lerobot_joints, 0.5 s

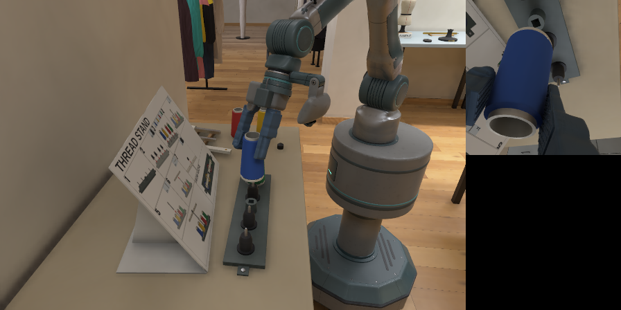R joints -52 21 91 6 42 -5, 419 527 196, 21 38 -90, -81 58 6, 48. Torso joints 22. Base. Camera 378 1143 558, 14 -85 -51, -99 -15 -2
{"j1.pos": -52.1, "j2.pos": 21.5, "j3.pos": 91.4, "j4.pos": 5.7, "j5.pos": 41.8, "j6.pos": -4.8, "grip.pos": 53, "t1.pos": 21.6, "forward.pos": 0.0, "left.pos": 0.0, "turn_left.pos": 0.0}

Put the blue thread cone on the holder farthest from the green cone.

{"j1.pos": -57.3, "j2.pos": 35.2, "j3.pos": 73.3, "j4.pos": 4.1, "j5.pos": 45.4, "j6.pos": -0.8, "grip.pos": 42, "t1.pos": 21.6, "forward.pos": 0.0, "left.pos": 0.0, "turn_left.pos": 0.0}
